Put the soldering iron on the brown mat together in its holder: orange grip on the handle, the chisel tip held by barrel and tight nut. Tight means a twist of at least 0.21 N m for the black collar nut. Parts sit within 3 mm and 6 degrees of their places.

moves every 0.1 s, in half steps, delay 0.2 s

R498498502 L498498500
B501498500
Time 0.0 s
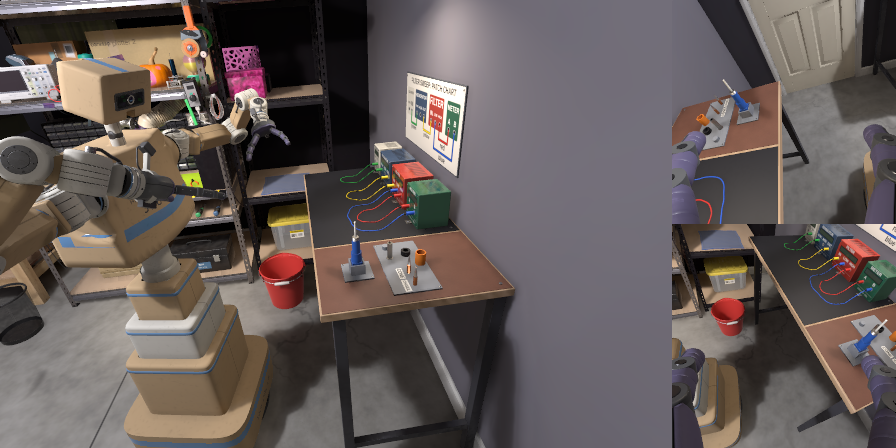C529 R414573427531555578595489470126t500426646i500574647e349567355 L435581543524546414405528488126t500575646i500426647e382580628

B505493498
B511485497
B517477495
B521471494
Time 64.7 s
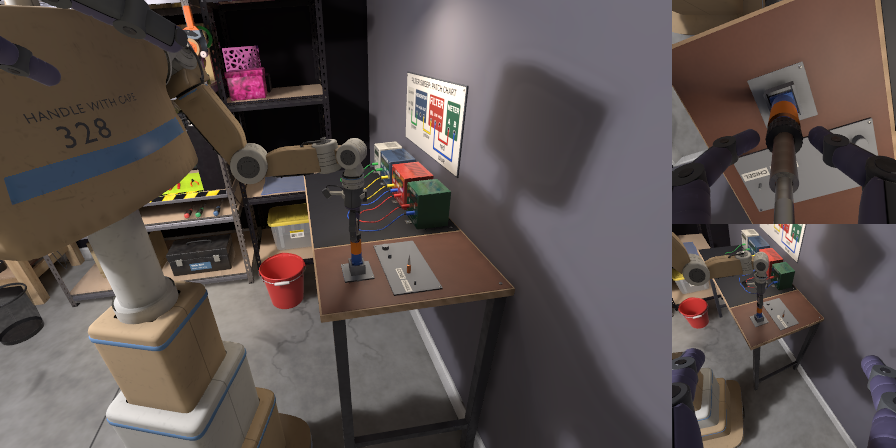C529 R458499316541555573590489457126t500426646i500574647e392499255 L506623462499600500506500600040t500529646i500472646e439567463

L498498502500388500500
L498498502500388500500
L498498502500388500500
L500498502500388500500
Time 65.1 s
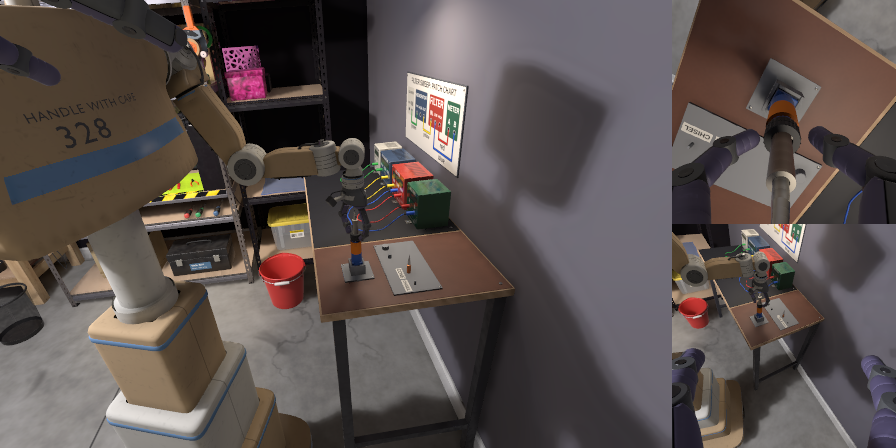C529 R458499316541555573590489457126t500426646i500574647e392499255 L506624462499600500430499572040t500529646i500472646e438567464

L499496504500390500500
L497496504500390500500
L498498502500390500500
L498498502500388500500
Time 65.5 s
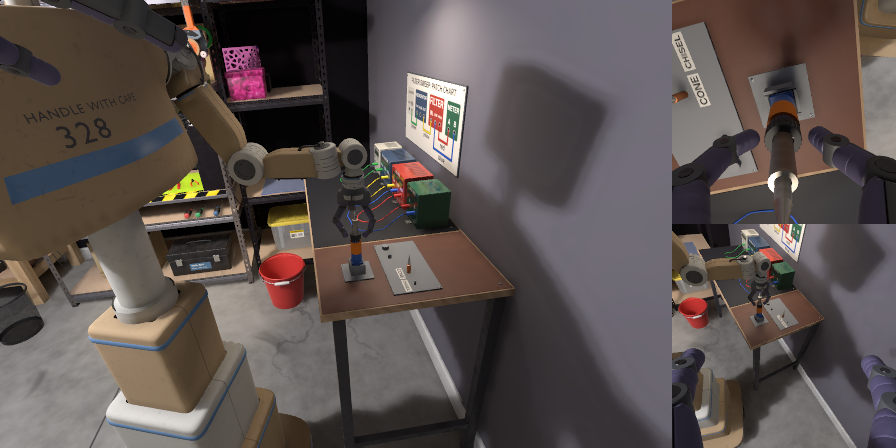C529 R458499316541555573590489457126t500426646i500574647e392499255 L506623462499600500400499497040t500529646i500472646e439567464

L497498504500388500500e522488494
L497498504502388500500
L500498502502388500500
L500498502500388500500
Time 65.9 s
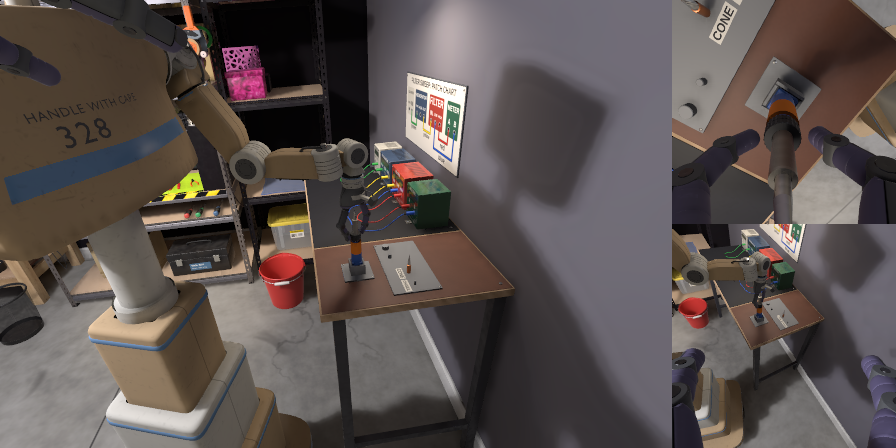C529 R458499316541555573590489457126t500426646i500574647e392499255 L506623462500600499434499425040t500529646i500472646e441566463

L498498502500390500500
L496496501500388500500
L496496501500392500500t500495500i500505500e515488489
L498498502502422500500e505496495
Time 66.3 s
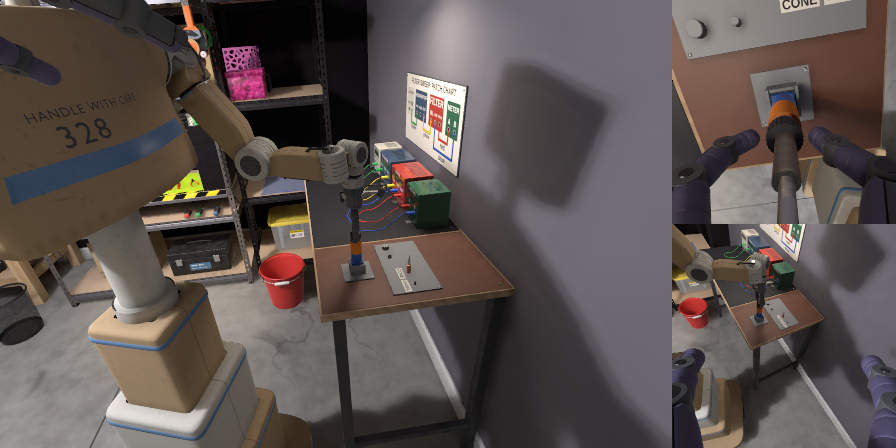C529 R458499316541555573590489457126t500426646i500574647e392499255 L506624462500600499510499401040t500529646i500472646e445563461

L497498504502452500500t500495500
L497498504500478500500t500495500i500504500
Lt500495500i500504500
Lt500501500i500504500
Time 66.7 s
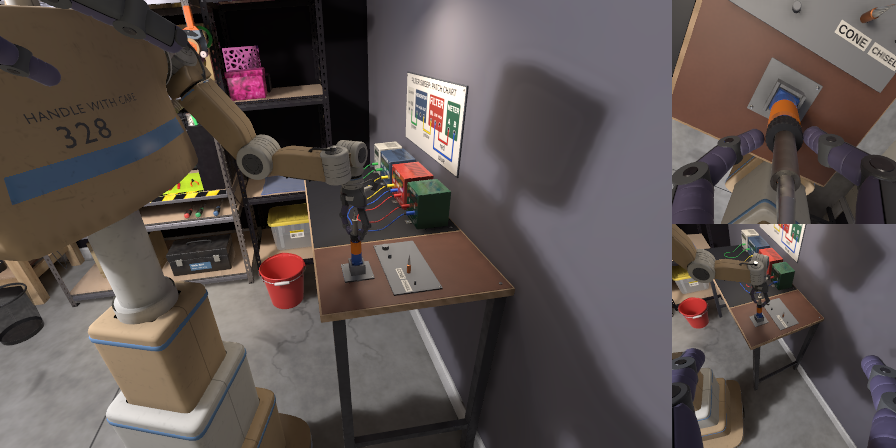C529 R458499316541555573590489457126t500426646i500574647e392499255 L506624462500600500564500423031t500524646i500476646e447562460

Lt500497499i500504499
L497496504500508500500t500490497i500513496
L497496504500544500500t500483494i500520492
L497498504500584500500t500483493i500523490
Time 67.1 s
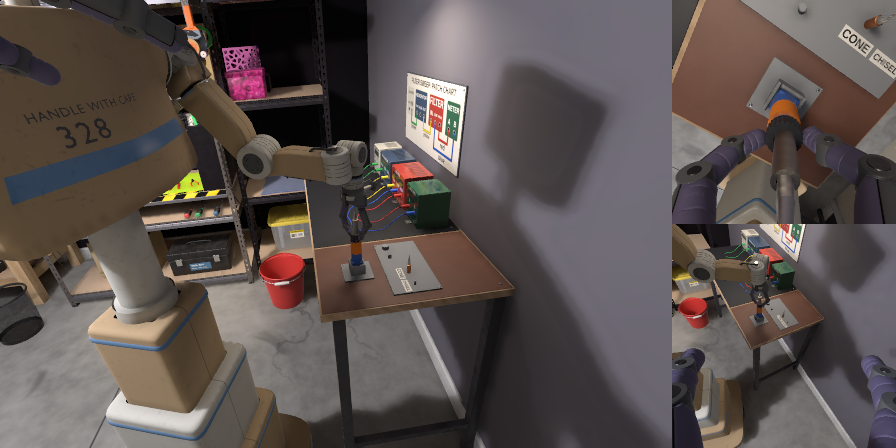C529 R458499316541555573590489457126t500426646i500574647e392499255 L506624462501600500567500426028t500523646i500479647e447562460

L497498504500604500500t500483493i500524490
L498496502498606500500t500484494
L498496502498608500500
L498498502498606500500
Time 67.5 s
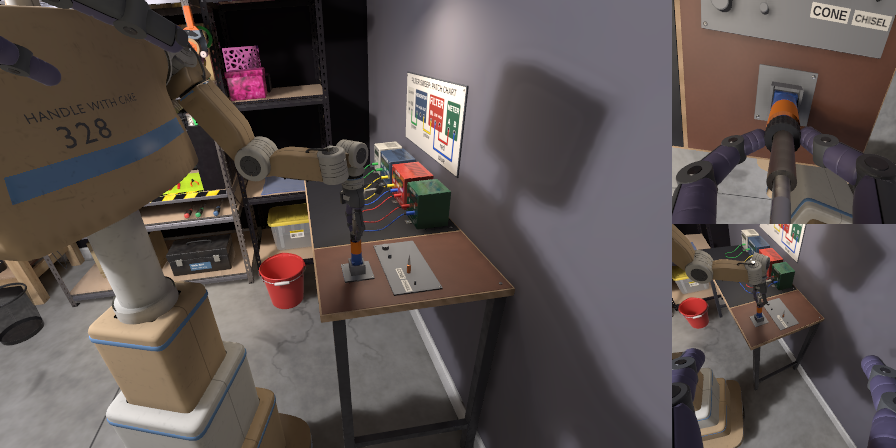C529 R458499316541555573590489457126t500426646i500574647e392499255 L506624462500600500522500403024t500520645i500479646e444564462

L498498502500606500500
L498498502500608500500
L497496504498606500500
L500496502498604500500
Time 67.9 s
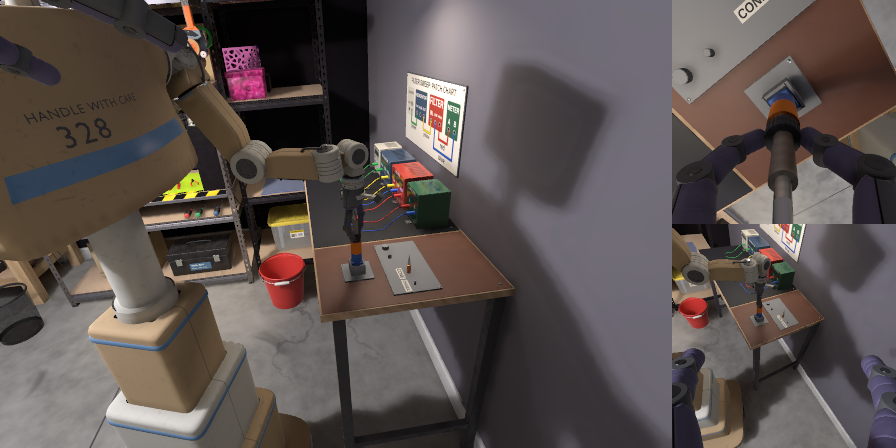C529 R458499316541555573590489457126t500426646i500574647e392499255 L506624462500600500455500411024t500520646i500479646e441566464

L500498502498608500500
L498498502500608500500
L498496502500608500500
L498496502498606500500
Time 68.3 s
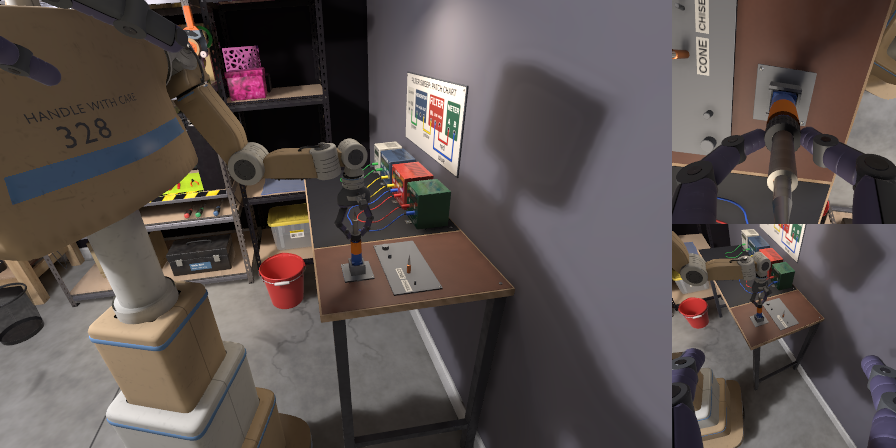C529 R458499316541555573590489457126t500426646i500574647e392499255 L506624462499600500402499479024t500520646i500479646e439567464

L498498502498608500500
L498498502500606500500
L498496502500606500500
L498496502500608500500
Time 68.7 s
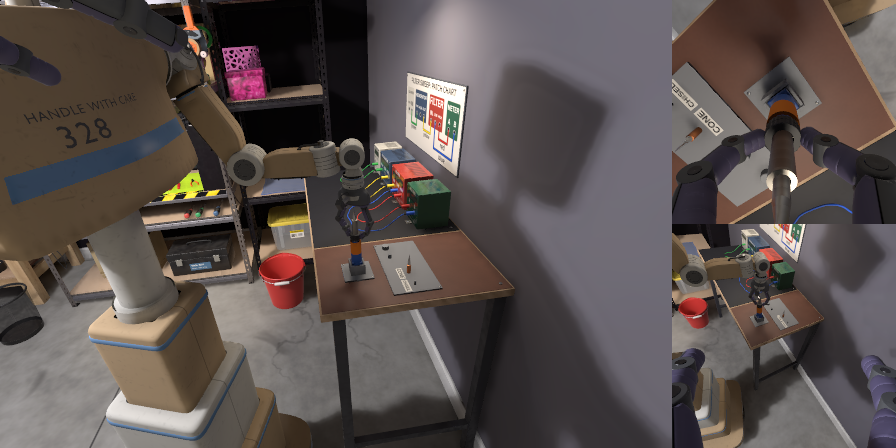C529 R458499316541555573590489457126t500426646i500574647e392499255 L506624462500600500417500555024t500520646i500479646e438567464

L497498504500606500500
L497498504500608500500
L498496502500608502500
L498498502500606502500
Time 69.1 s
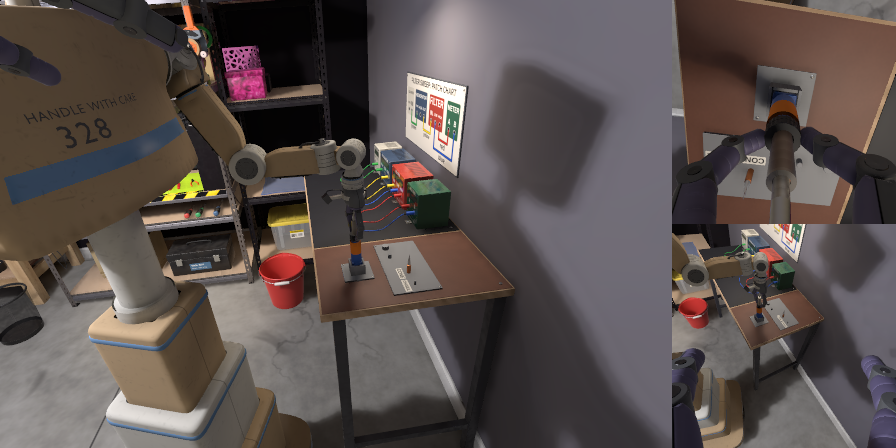C529 R458499316541555573590489457126t500426646i500574647e392499255 L506624462500600501480499598024t500520646i500479646e439567464

L500498502500608500500
L497498504500608500500
L497496504500608500500
L497496504498608500500
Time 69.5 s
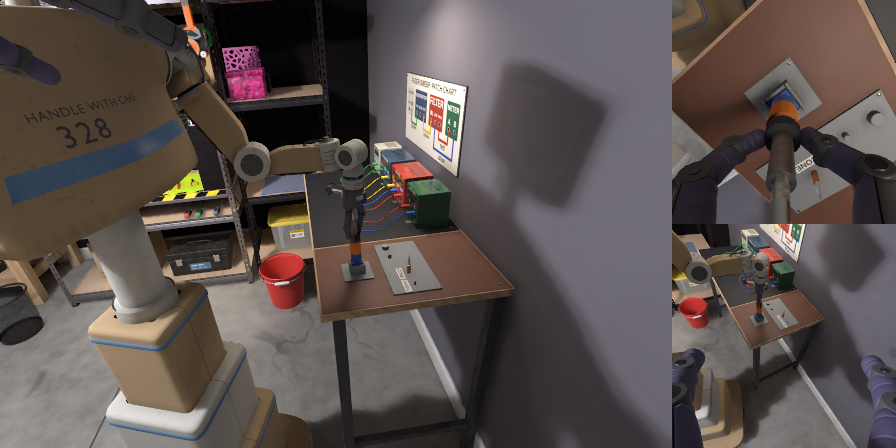C529 R458499316541555573590489457126t500426646i500574647e392499255 L506624462500600501555499583024t500520646i500479646e442565464

L498498502498608500500
L498498502500606500500
L498496502500606500500e518486512
L497496504500608502500e513490509
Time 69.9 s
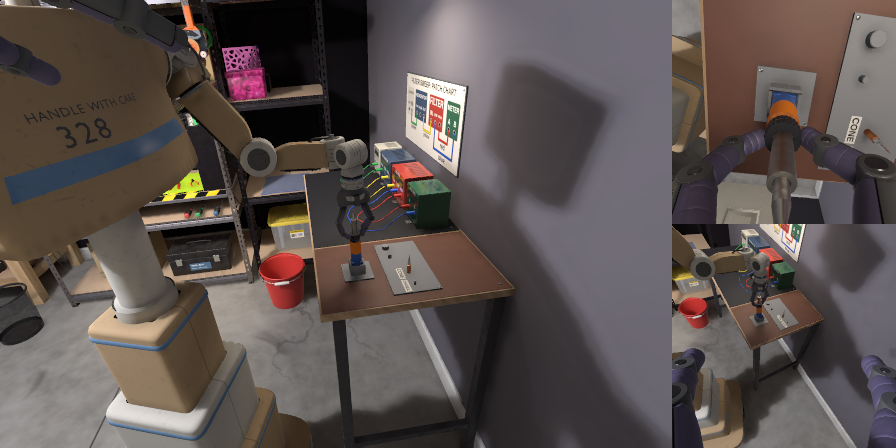C529 R458499316541555573590489457126t500426646i500574647e392499255 L506624462501600500598499519024t500520646i500479646e446563466

L498498502500606500500
L498496502500600500500t500488496i500519494e520484520
L497496504500564500500t500496499i500507498
Lt500501500i500499500
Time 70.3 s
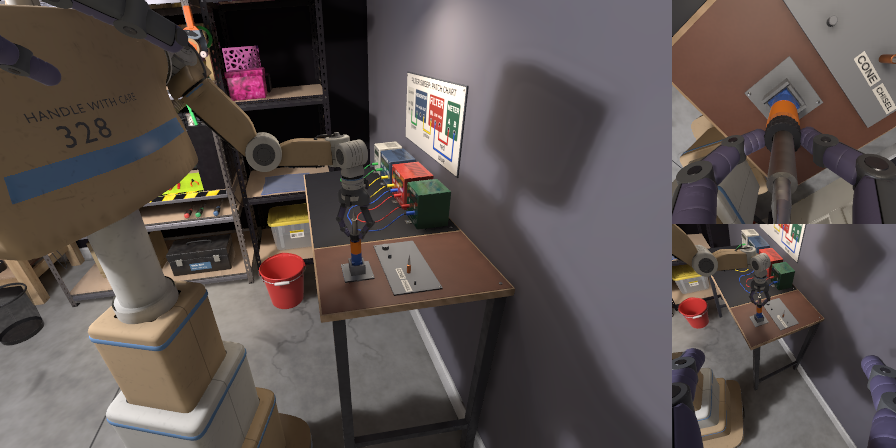C529 R458499316541555573590489457126t500426646i500574647e392499255 L506624462501600500583500444024t500520646i500479646e449560469

Lt500503500i500497500
L498496502498490500500t500505500i500495500
L498496502500452500500t500507500i500494500
L496498501500412500500
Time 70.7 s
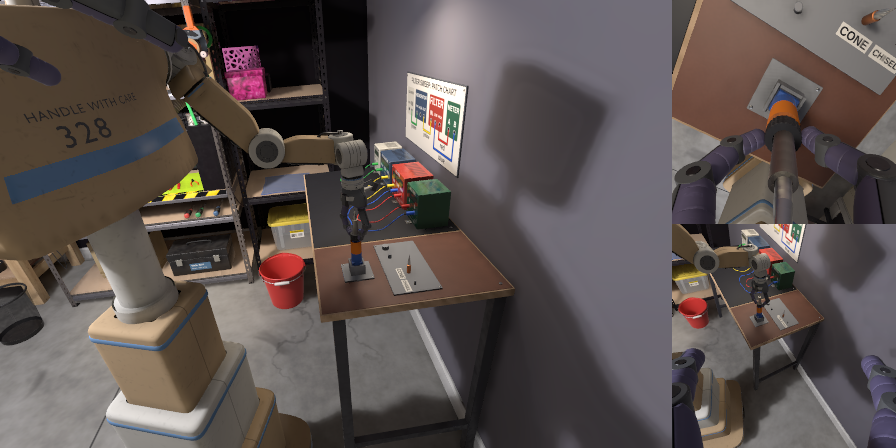C529 R458499316541555573590489457126t500426646i500574647e392499255 L506624462501600500563500423028t500522646i500477647e450559470

L496498501500392500500t500503500i500498500
L495496503500386500500
L496496501500388500500
L498498502500390500500
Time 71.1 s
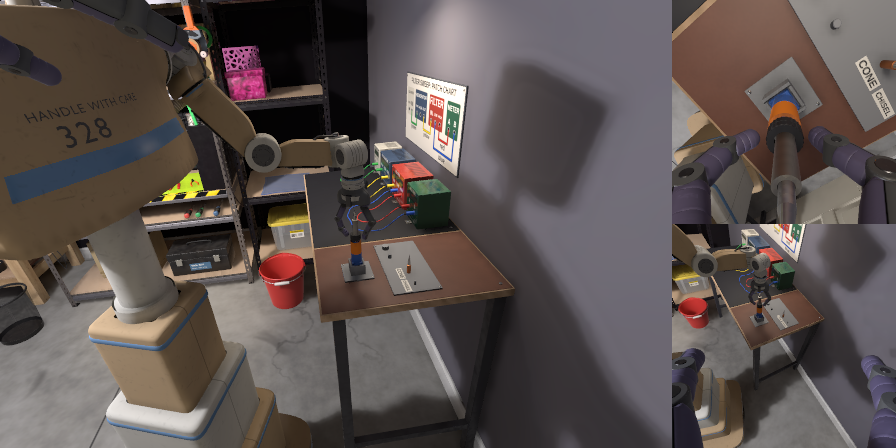C529 R458499316541555573590489457126t500426646i500574647e392499255 L506624462500600500594500466040t500529646i500472647e447562467

L498498502500390500500
L500498502500388498500
L498498502502388500500
L498498502500390500500
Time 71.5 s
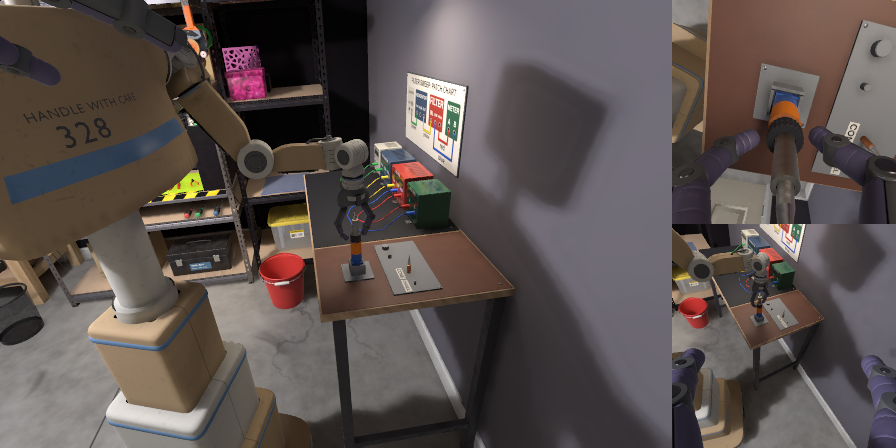C529 R458499316541555573590489457126t500426646i500574647e392499255 L506624462500600500589500546040t500529646i500472647e443565464

L498498502500388500500
L497498504500388500500
L497496504502388500500
L498498502502390500500
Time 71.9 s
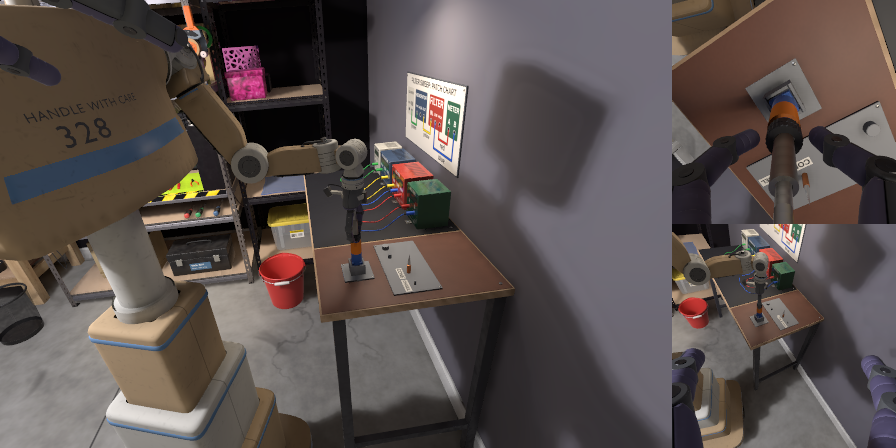C529 R458499316541555573590489457126t500426646i500574647e392499255 L506624462499600500526500597040t500529646i500472647e440566464

L500498502500388498500
L500498502500390498500
L497498504500390500500
L497498504500388500500
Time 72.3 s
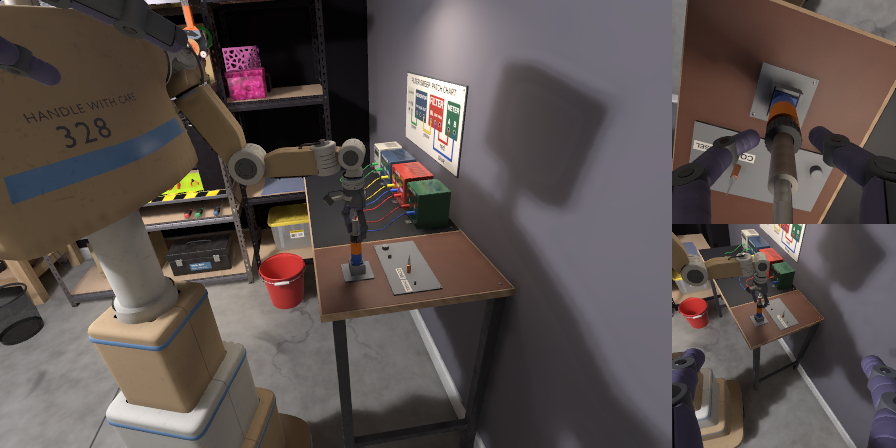C529 R458499316541555573590489457126t500426646i500574647e392499255 L506624462499600500446499584040t500529646i500472647e438567464

L498498502500388500500
L500498502500386500500
L499498504500388500500
L497498504500388500500
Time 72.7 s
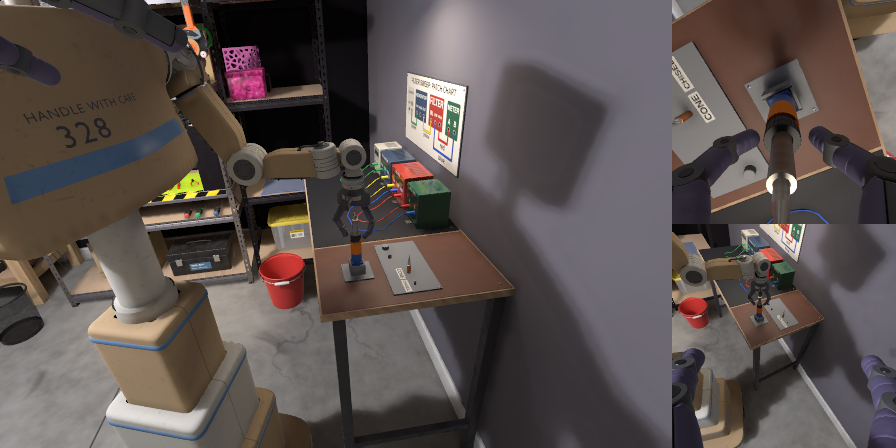C529 R458499316541555573590489457126t500426646i500574647e392499255 L506624462499600500402499517040t500529646i500472647e438567464

L498498502500390500500
L498496502500390500500e522488492
L498496502502388500500
L497498504502388500500
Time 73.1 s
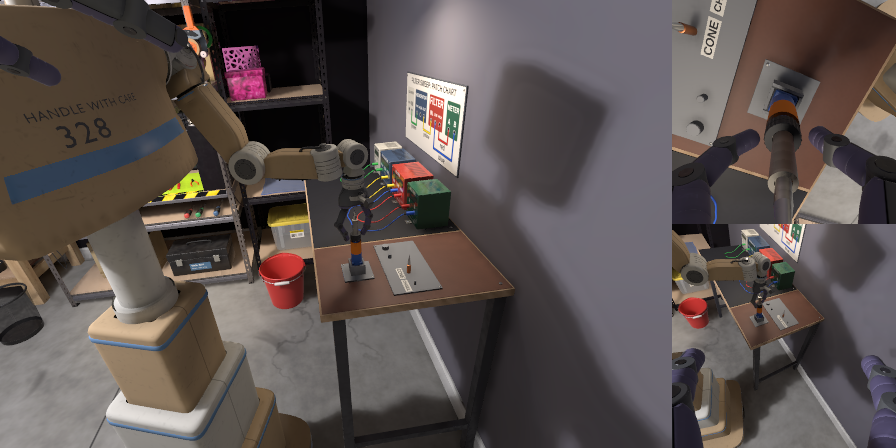C529 R458499316541555573590489457126t500426646i500574647e392499255 L506624462499600499420499440040t500529646i500472647e440566463

L497498504500388500500
L498498502500390500500
L498498502500388500500
L498498502500392500500t500495500i500505500e515488487
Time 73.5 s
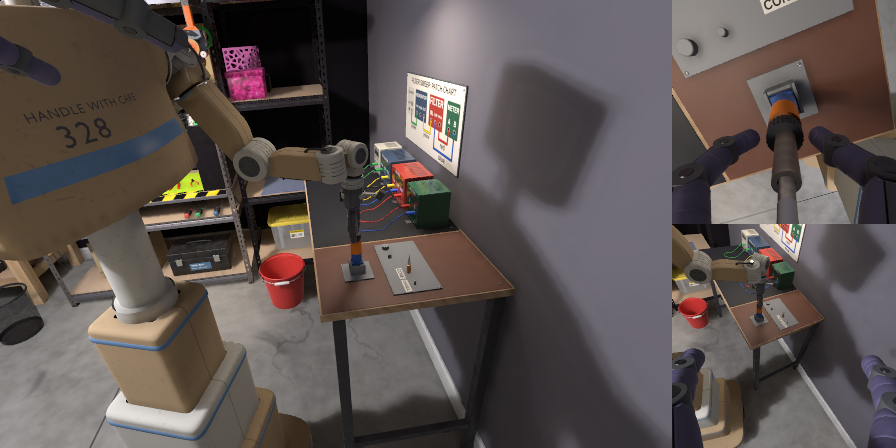C529 R458499316541555573590489457126t500426646i500574647e392499255 L506624463500600499491499400040t500529646i500472647e444564462

L498496502500422500500e505496497
L497496504502450500500t500495500i500505500
L497498504500478500500t500495500i500505500e502498498
L498498502500494500500t500495500i500505500
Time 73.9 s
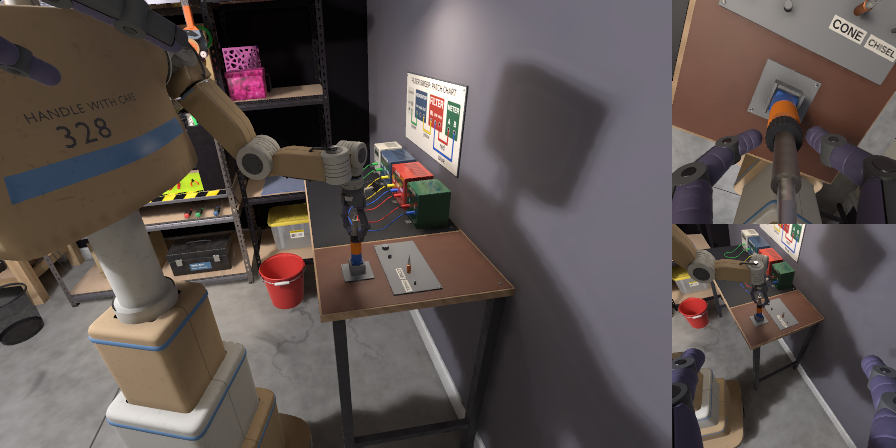C529 R458499316541555573590489457126t500426646i500574647e392499255 L506624462501600500560499420034t500525646i500475647e447562460

Lt500498500i500505500
Lt500496499i500505499
L498498502500508500500t500490496i500514495
L498498502500544500500t500484494i500522491
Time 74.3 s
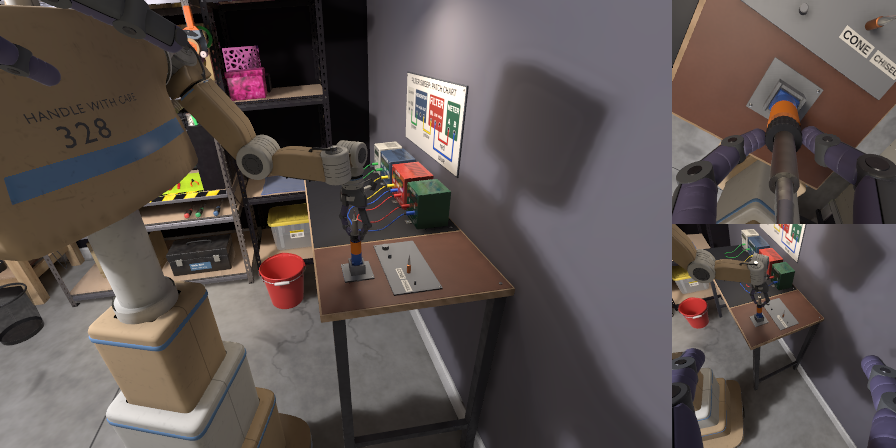C529 R458499316541555573590489457126t500426646i500574647e392499255 L506624462501600500568500426027t500522647i500478647e447562460

L497498504500584500500t500483494i500524490
L497496504500604500500t500483494i500524490
L497496504498606500500
L497498504498606500500
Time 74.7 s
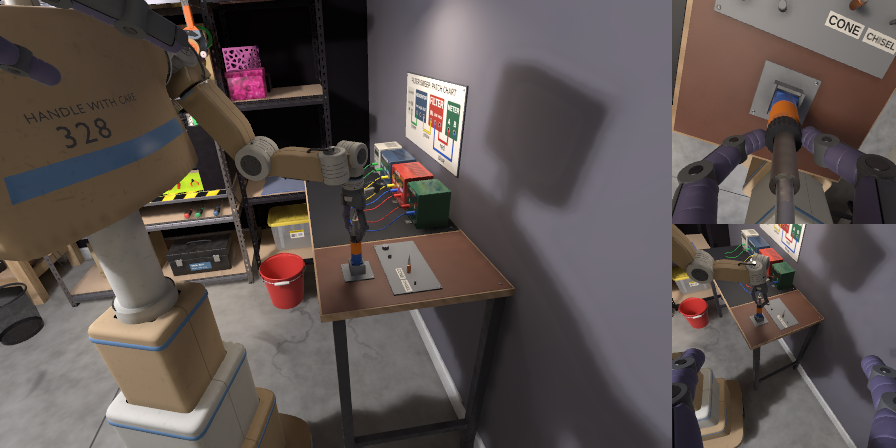C529 R458499316541555573590489457126t500426646i500574647e392499255 L506624462500600500541500409024t500521646i500480646e445563461

L498498502500608500500
L498496502500608500500
L498496502498606500500
L498498502498606500500
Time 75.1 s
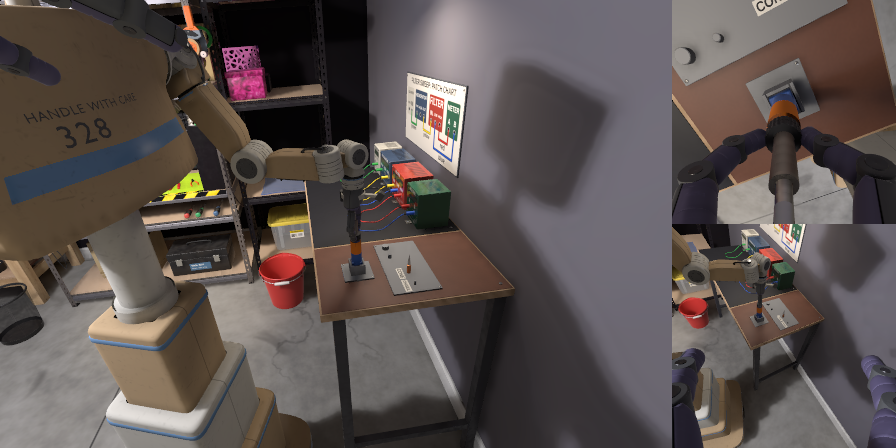C529 R458499316541555573590489457126t500426646i500574647e392499255 L506624462500600500464500407024t500520646i500480646e441566463

L498498502498608500500
L497498504500608500500
L497496504500606500500
L498496502500608500500
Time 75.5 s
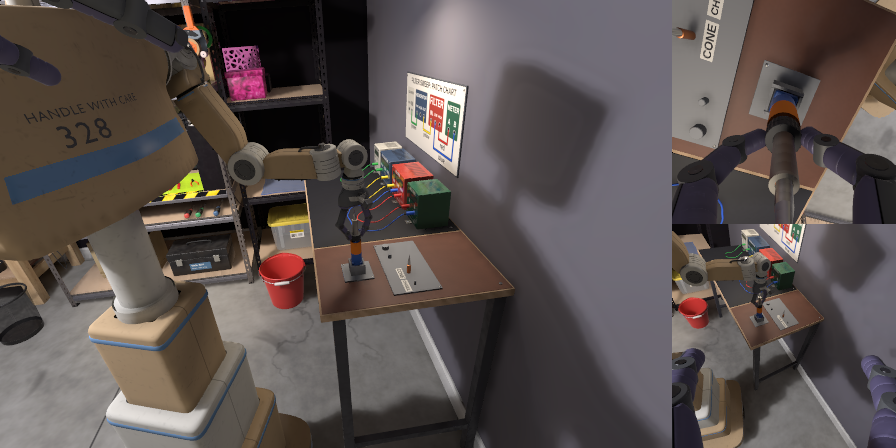C529 R458499316541555573590489457126t500426646i500574647e392499255 L506624462500600500408500461024t500520646i500480646e439567464

L498498502498608500500
L498498502498608500500
L498498502500610500500
L500496502500610500500
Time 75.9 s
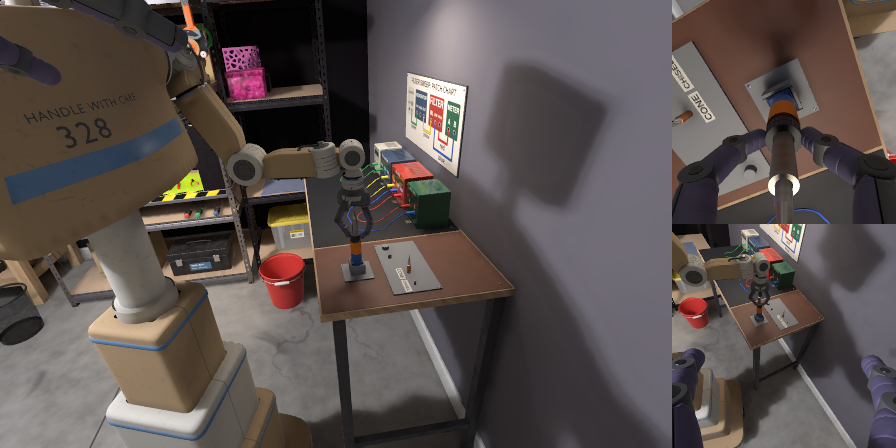C529 R458499316541555573590489457126t500426646i500574647e392499255 L506624462500600500407500537024t500520646i500480646e438568464

L500496502500610502500
L498498502500608500500
L497498504500606500500
L497496504500608500500
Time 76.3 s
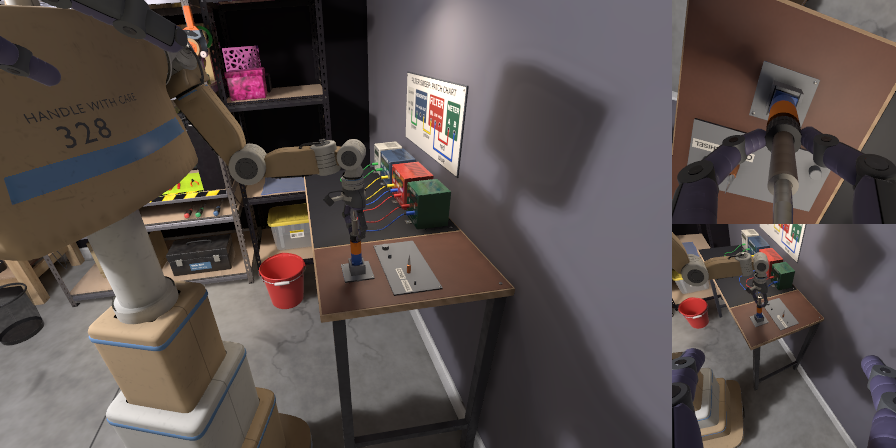C529 R458499316541555573590489457126t500426646i500574647e392499255 L506624462500600500463499593024t500520646i500480646e439567464

L498496502500608500500
L498498502500610500500
L498498502500606502500
L498496502500610502500
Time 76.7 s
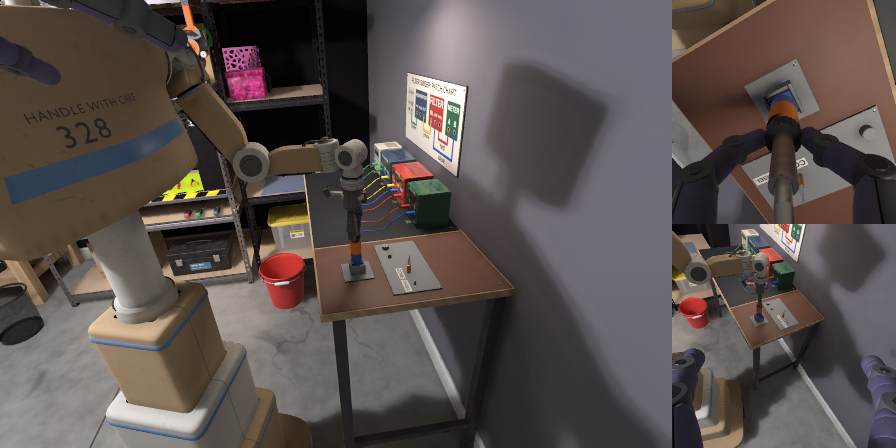C529 R458499316541555573590489457126t500426646i500574647e392499255 L506624462500600501540499592024t500520646i500480646e441566464

L497496504498606500500
L497498504498606500500
L498498502500608500500e520486514
L498496502500610500500e513490509
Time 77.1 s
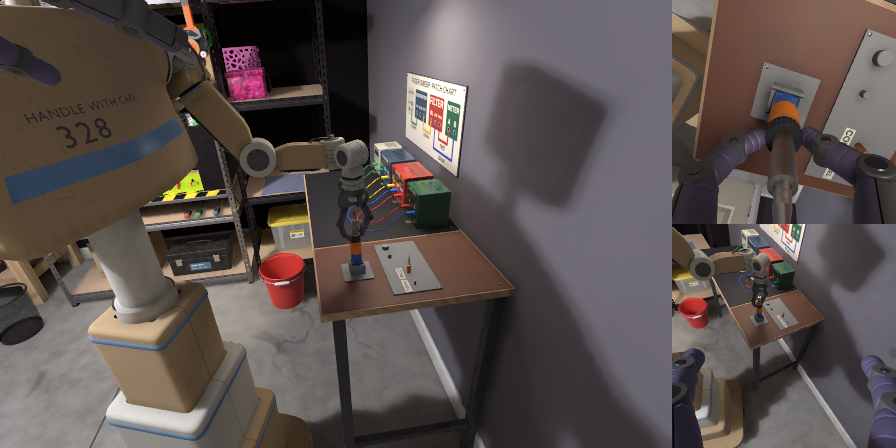C529 R458499316541555573590489457126t500426646i500574647e392499255 L506624462500600501589500545024t500520646i500480646e445563466

L498496502500610500500e511490508
L498498502500606500500
L497496504500602500500t500488496i500519493
L497496504500566502500t500496499i500507498e517486516
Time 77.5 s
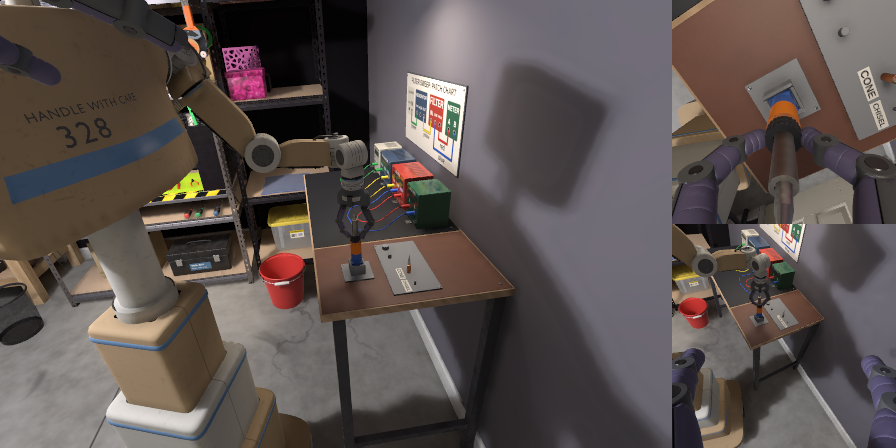C529 R458499316541555573590489457126t500426646i500574647e392499255 L506624462501600500591500459024t500520646i500480646e448561468

Lt500501500i500499500
L496496501498502500500t500503500i500497500
L496496501498490500500t500504500i500495500
L498498502500452500500t500507500i500493500
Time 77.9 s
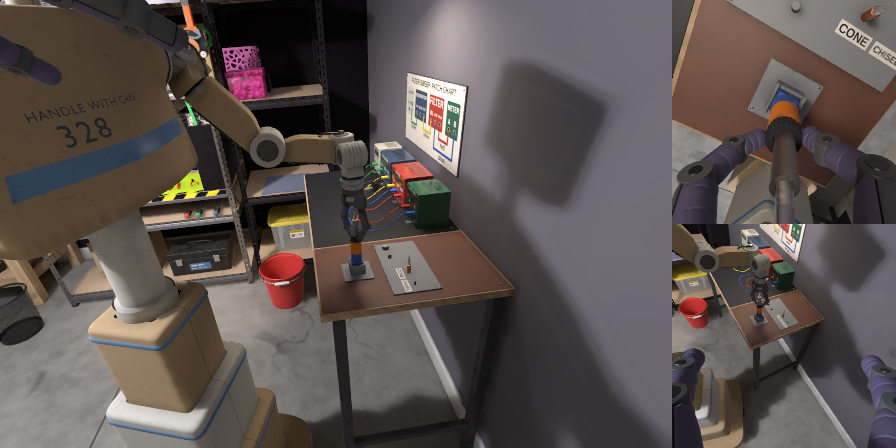C529 R458499316541555573590489457126t500426646i500574647e392499255 L506624463500600500561500420026t500522646i500479647e451559471

L498498502500412500500t500505500i500495500
L498496502500392500500
L496496501500388500500t500498500i500501500
L496496501500402498500
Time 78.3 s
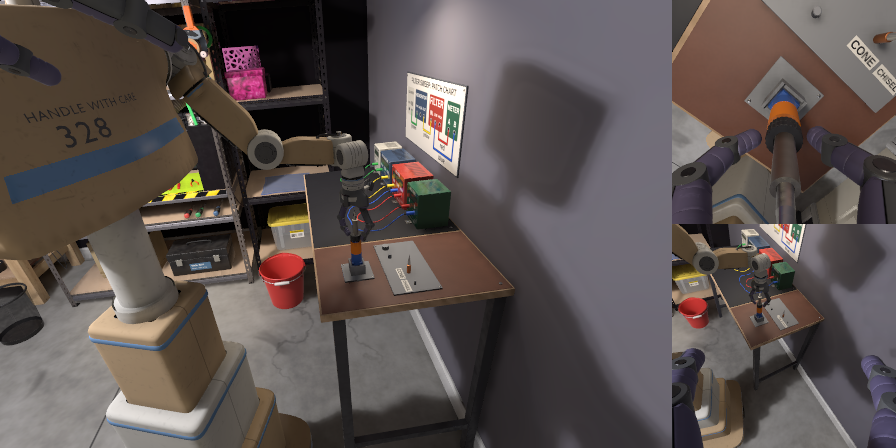C529 R458499316541555573590489457126t500426646i500574647e392499255 L506624463500600500583500444039t500528646i500473647e449560469

L498498502500422498500
L498498502500454500500
hold
hold
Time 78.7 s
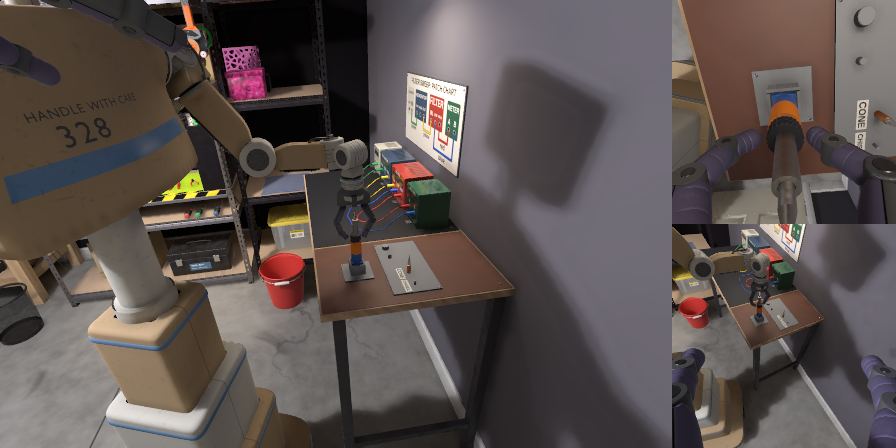C529 R458499316541555573590489457126t500426646i500574647e392499255 L506624462500600500599500513037t500527646i500473647e444564466

L500498502500500500500
Lt500494500i500505500
L500498502
Lt500494500i500505500
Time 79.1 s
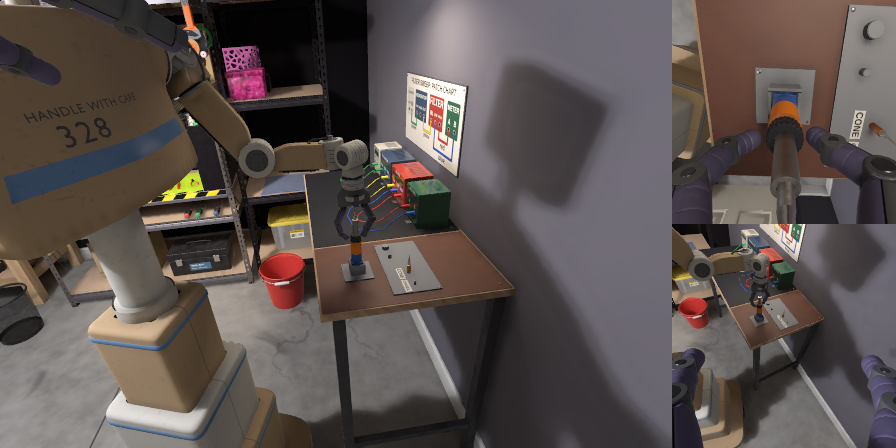C529 R458499316541555573590489457126t500426646i500574647e392499255 L506624462500600500598500520036t500526646i500474647e444564466

Li500505500
Lt500495498i500507498
L498498502500498500500t500485494i500521492
Lt500476489i500533484
Lt500474488i500536481
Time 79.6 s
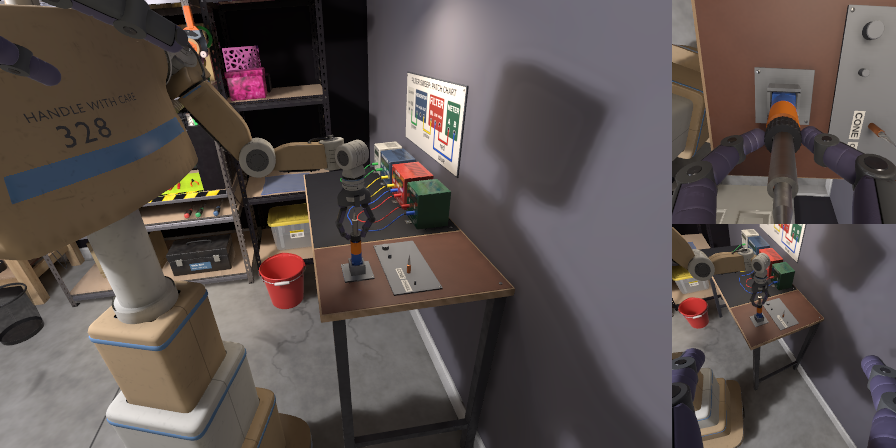C529 R458499316541555573590489457126t500426646i500574647e392499255 L506624462500600500598500520027t500521647i500478647e444564466

L497496504500506498500i500536481
L497496504500536498500
L498496502500568500500e513492509
L498496502500580500500
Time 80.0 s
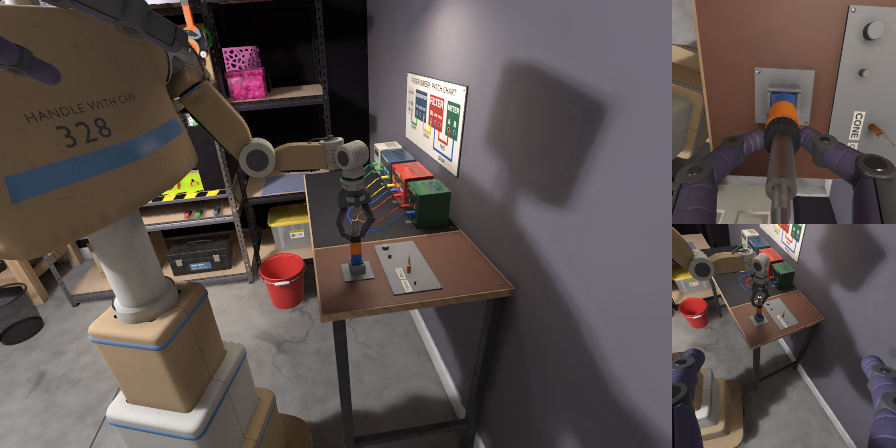C529 R458499316541555573590489457126t500426646i500574647e392499255 L506625462500600500598500520023t500519646i500479646e444564466

L498498502500578500500
L497496504500578500500
L497496504500572500500
L497496504500546500500
